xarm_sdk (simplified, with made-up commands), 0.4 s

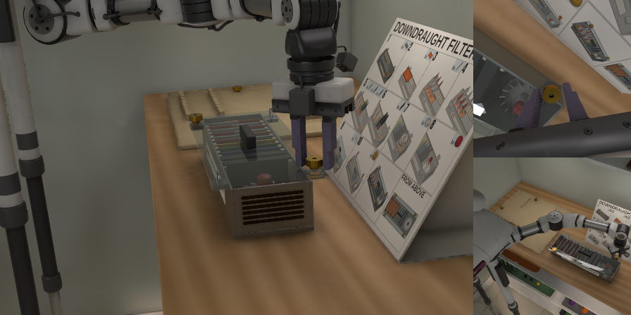R 640 -559 900, 1 -1 -100, 77 -64 1, 34. Base. Camera 393 -1544 1232, 12 94 -30, 99 -15 -6
arm.set_servo_cartesian([640.1, -558.6, 899.7, 179.4, 0.2, 50.4])
arm.set_gripper_position(261)
base.move(0.0, 0.0, 0.0)

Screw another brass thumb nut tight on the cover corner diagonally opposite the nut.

arm.set_servo_cartesian([640.0, -558.7, 899.7, 179.6, 0.4, 83.9])
arm.set_gripper_position(0)
base.move(-0.1, 0.0, 0.0)
